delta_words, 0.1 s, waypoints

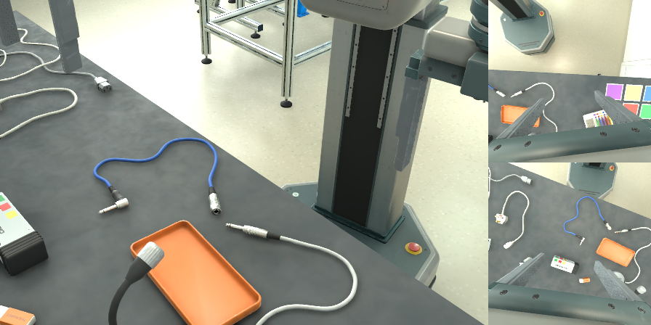R -280 330 704, 0 100 0, 80 0 -60, 125. L 237 381 478, 0 100 0, 80 0 -60, 125. Camera 608, 0 60 80, 100 0 0

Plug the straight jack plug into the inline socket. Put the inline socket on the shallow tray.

R right 7 down 3 cw 1 close 7 L left 6 down 2 away 3 close 7
